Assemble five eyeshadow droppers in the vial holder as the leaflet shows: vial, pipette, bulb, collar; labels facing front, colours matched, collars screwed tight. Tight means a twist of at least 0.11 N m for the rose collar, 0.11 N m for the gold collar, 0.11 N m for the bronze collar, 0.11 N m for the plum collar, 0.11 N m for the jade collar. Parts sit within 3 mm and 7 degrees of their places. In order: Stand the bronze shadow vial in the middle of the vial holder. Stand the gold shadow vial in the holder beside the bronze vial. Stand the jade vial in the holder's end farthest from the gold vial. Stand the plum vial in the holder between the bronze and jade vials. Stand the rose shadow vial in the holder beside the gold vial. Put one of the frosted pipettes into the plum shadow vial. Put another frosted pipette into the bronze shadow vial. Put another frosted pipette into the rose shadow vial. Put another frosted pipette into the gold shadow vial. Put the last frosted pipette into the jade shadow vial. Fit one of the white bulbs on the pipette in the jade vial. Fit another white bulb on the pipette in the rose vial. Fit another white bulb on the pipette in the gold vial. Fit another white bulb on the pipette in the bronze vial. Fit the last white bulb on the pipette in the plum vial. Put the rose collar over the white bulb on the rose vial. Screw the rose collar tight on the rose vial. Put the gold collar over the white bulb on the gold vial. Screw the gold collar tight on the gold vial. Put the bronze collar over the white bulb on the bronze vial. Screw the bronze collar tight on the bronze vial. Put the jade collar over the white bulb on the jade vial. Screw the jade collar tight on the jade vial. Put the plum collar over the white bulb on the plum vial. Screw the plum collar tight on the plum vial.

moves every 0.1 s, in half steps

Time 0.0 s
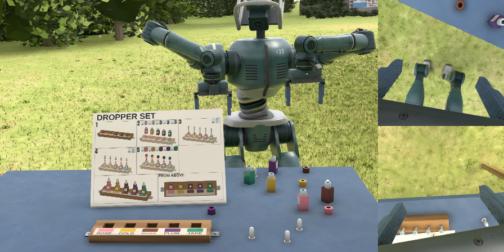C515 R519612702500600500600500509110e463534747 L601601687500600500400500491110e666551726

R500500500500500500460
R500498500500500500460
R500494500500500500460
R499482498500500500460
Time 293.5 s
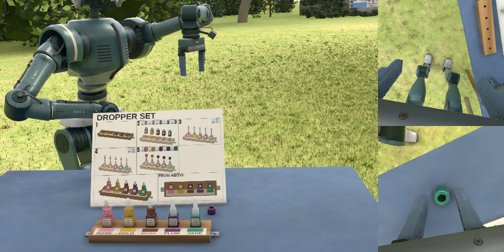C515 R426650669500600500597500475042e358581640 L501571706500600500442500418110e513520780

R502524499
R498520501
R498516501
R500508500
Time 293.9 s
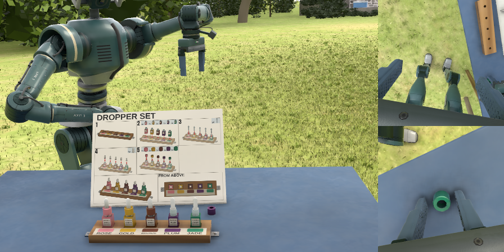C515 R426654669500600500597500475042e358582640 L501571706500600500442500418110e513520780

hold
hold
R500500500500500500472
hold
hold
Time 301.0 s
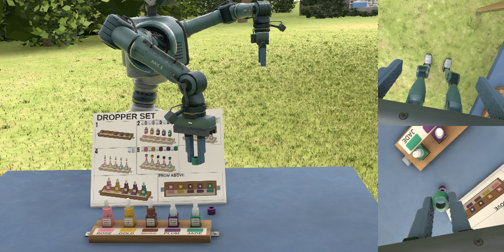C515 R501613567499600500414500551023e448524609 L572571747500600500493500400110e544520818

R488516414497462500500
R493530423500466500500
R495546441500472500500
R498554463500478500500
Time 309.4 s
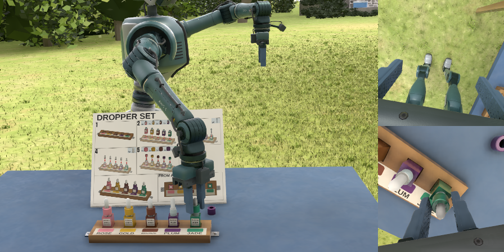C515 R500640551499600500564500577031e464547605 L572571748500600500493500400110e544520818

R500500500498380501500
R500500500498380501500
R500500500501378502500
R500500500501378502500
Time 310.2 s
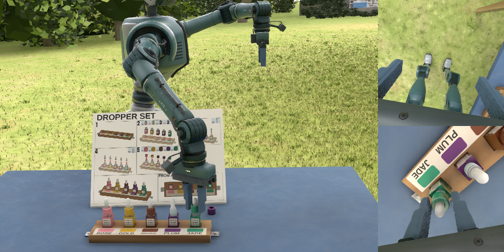C515 R500640551499600500413499549031e464547605 L572571748500600500493500400110e544520818

R499500498500380500500
R499500498500380500500
R500500500500388500483
R500500500500428500500
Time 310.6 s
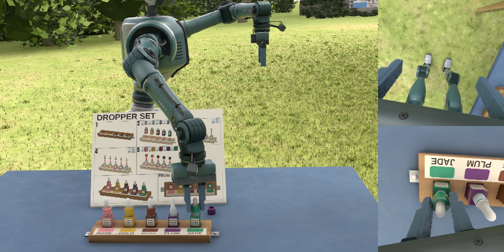C515 R500640551500600500404500471024e464547605 L572571748500600500493500400110e544520818

hold
R500500500500496500500
hold
hold
R500500500500548500500
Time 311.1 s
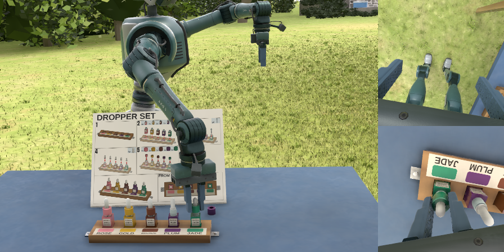C515 R500640551500600500405500469023e464547605 L572571748500600500493500400110e544520818

R500500500500596500500
R500502500500618500500
R500502500500620500500
R500500500500620500500
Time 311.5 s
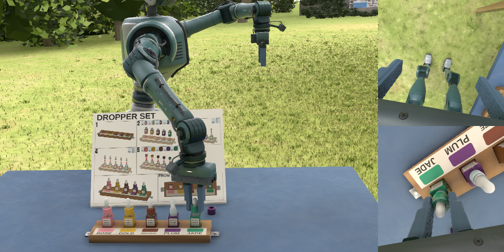C515 R500640551500600500409500541023e464547605 L572571748500600500493500400110e544520818

R500502500500620500500
R500502500502622499500
R498502501502622499500
R498502501500620500500
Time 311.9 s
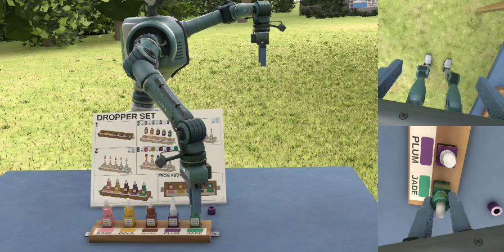C515 R500640551500600500483500598023e464547605 L572571748500600500493500400110e544520818

R498502501500620500500
R498502501502620499500
R500502500502620499500
R500502500502622499500
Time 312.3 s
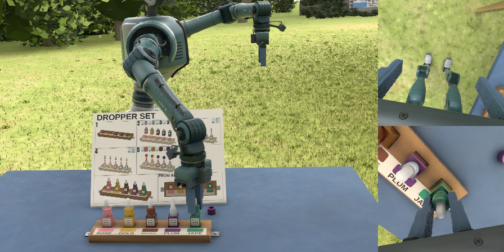C515 R500640551500600500564501577023e464547605 L572571748500600500493500400110e544520818

R501502502502622499500
R500502503502620499500
R501502502502620499500
R501502502502620499500
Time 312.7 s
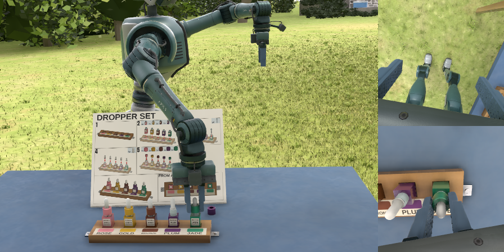C515 R500640551499600500600501501023e464547605 L572571748500600500493500400110e544520818

R501502502502620499500
R501502502502620499500
R501502502502622499500
R500502500502620499500
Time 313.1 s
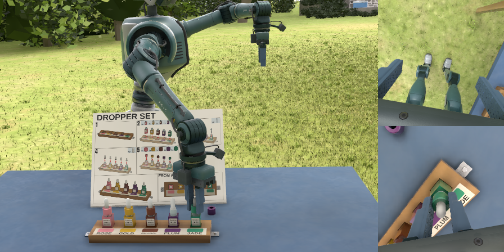C515 R500640551499600500565501424023e464548605 L572571748500600500493500400110e544520818

R500502500500620500500
R500502500500620500500
R500502500499622498500
R500502500499622498500
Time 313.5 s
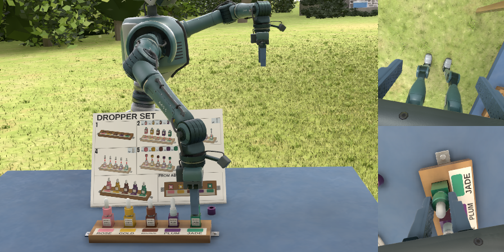C515 R500641551499600500484500401023e464548605 L572571748500600500493500400110e544520818

R500502500500612500510
R500500500500572500508
hold
hold
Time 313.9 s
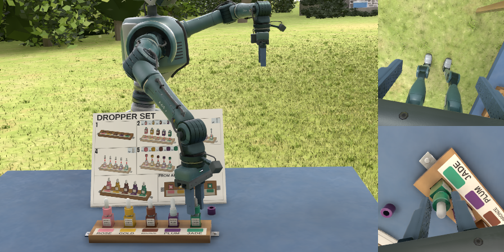C515 R500641551499600500444499417031e464548605 L572571748500600500493500400110e544520818

R500500500500500500500
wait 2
R500500500500452500500
R500500500500402500500
R500500500500380500500
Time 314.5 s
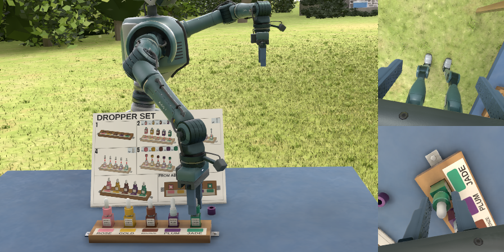C515 R500641551499600500474500403031e464548605 L572571748500600500493500400110e544520818

R502500499500380500500
R502500499500380500500
R500500500498380501500
R498500501498380501500
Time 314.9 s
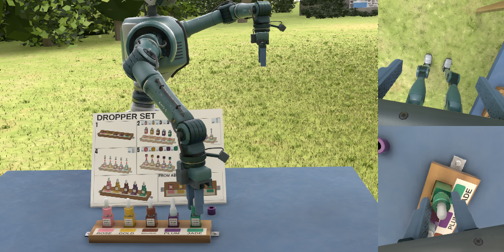C515 R500641551500600500548500412031e464548605 L572571748500600500493500400110e544520818

R500500500500380500500
R500500500501380502500
R500500500501380502500
R500500500498378501500
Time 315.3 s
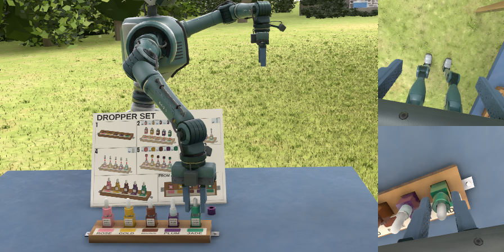C515 R500641551499600500600501490031e464548605 L572571748500600500493500400110e544520818

R499500498498378501500
R500500500500380500500
R500500500500380500500
R500500500500378500500
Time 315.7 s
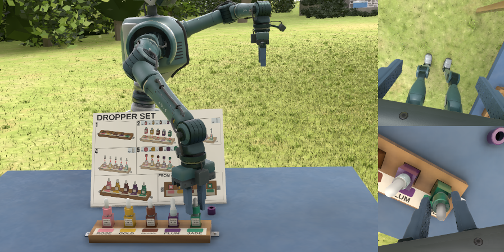C515 R500641551500600500572500570031e464548605 L572571748500600500493500400110e544520818

R500500500498380501500
R500500500498380501500
R500500500498378501500
R500500500501380502500
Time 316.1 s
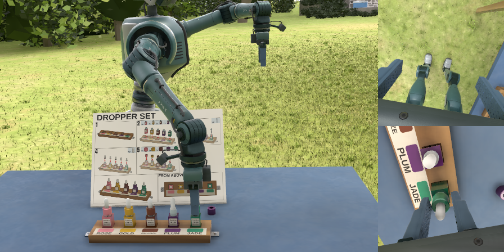C515 R500641551500600500504500600031e464548605 L572571748500600500493500400110e544520818

R500500500501380502500
R500500500500380500500
R497500500498378501500
R500500500498380501500
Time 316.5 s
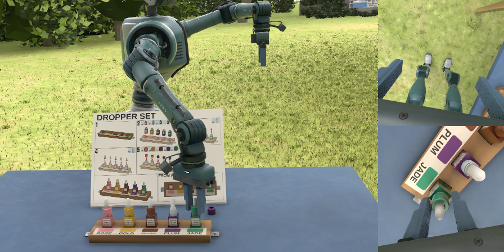C515 R500641551499600500419499559031e464548605 L572571748500600500493500400110e544520818

R500500500500380500500
R500500500500380500500
R500500500500386500483
R500500500500428500500
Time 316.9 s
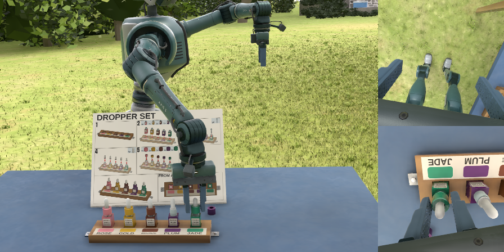C515 R500641551499600500402500478025e464548605 L572571748500600500493500400110e544520818

R500502500500472500500
hold
hold
hold
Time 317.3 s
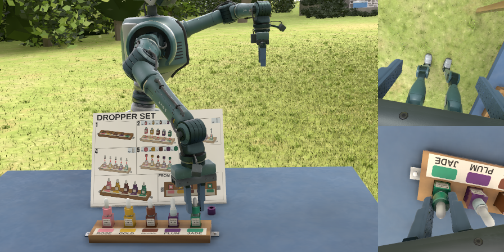C515 R500641551500600500406500466023e464548605 L572571748500600500493500400110e544520818

R500502500500548500500
R500502500500596500500
R500502500500618500500
R500502500500620500500
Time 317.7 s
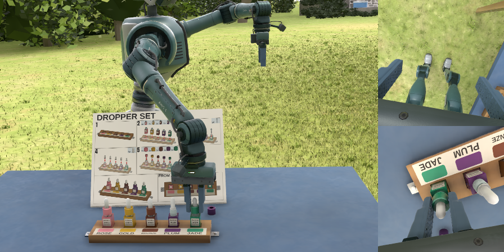C515 R500641551499600500405499530023e464548605 L572571748500600500493500400110e544520818

R500502500502622499500
R500502500500622497500
R500502500500620500500
R500502500500620500500
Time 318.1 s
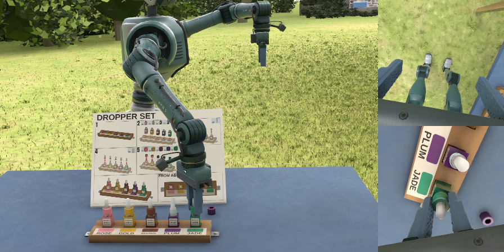C515 R500641551499600500461500592023e464548605 L572571748500600500493500400110e544520818

R500502500500622500500
R500502500502620499500
R500502500502620499500
R500502500500620500500
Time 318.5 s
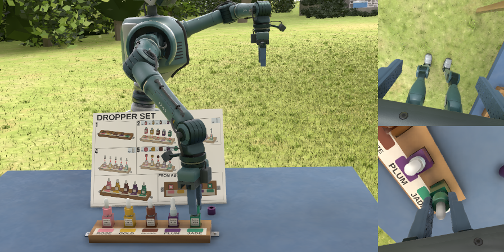C515 R500641551500600500546500589023e464549605 L572571748500600500493500400110e544520818

R500502500500620500500
R500502500500620500500
R500502500502620499500
R498502501502622499500
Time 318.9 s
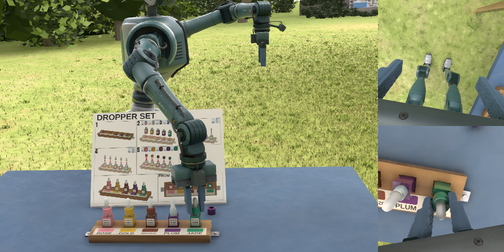C515 R500641551499600500597500523023e464549605 L572571748500600500493500400110e544520818

R498502501500622500500
R501502502500620500500
R501502502500620500500
R501502502502620499500
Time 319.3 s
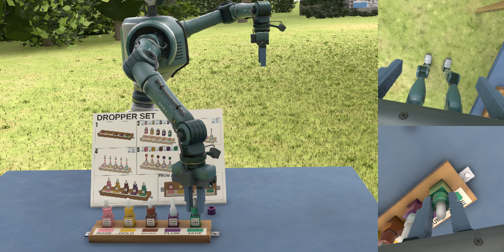C515 R500641551499600500580501440023e464549605 L572571748500600500493500400110e544520818

R500502500502620499500
R500502500502622499500
R501502502500622500500
R501502502499620498500
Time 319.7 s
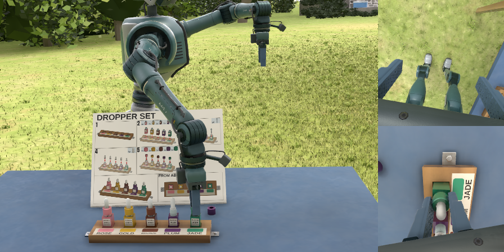C515 R500641551499600500506500400023e464549605 L572571748500600500493500400110e544520818

R501502502499620498500
R500502500502614499510
R500502500502572499508
R500500500500528500500
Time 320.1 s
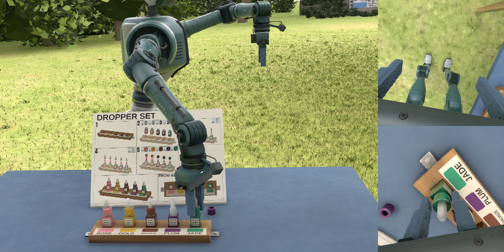C515 R500642551499600500446500416031e464549605 L572571748500600500493500400110e544520818

hold
hold
hold
R500500500500454500500
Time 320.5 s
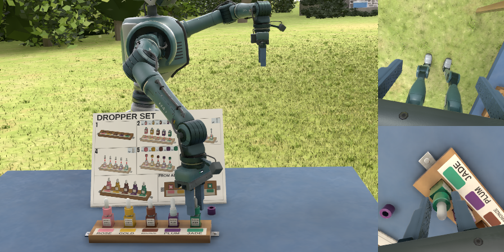C515 R500641551499600500447499415031e464549605 L572571748500600500493500400110e544520818

R500500500500410500500
R500500500500388500500
R500500500500386500500
R500500500500386500500
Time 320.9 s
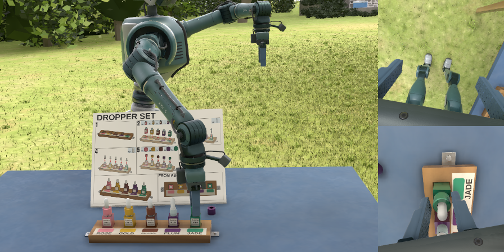C515 R500641551500600500523500403031e464549605 L572571748500600500493500400110e544520818

R500500500500386500500
R500500500498386501500
R500502500498386501500
R500500500500388500500
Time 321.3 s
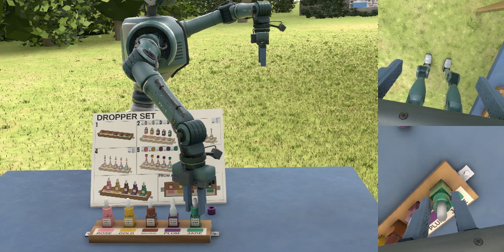C515 R500641551499600499582500442031e464548605 L572571748500600500493500400110e544520818

R500500500501388502500
R500500500500386503500
R500500500500386500500
R499500498500386500500
